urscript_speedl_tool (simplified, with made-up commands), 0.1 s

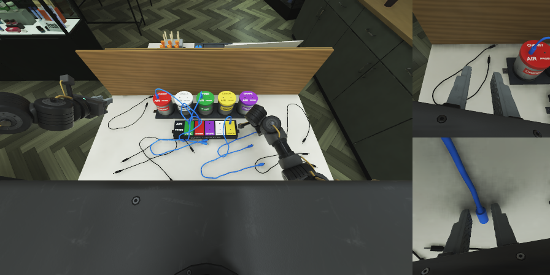R 312 692 399, 43 89 13, -29 0 96, 28. L -421 438 402, 0 59 81, 97 18 -14, 28. Base. Head 0 63. Camera 708, 0 89 46, 100 0 0

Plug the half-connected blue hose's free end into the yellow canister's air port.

right: speedl(in_tool([0.000, 0.000, 0.000, 0.00, 0.00, 0.00]), a=5)
right: rq_move(255)
left: speedl(in_tool([0.000, 0.000, 0.000, 0.00, 0.00, 0.00]), a=5)
left: rq_move(190)
set_base([0.000, 0.000, 0.00])
set_head([0.00, 0.00])
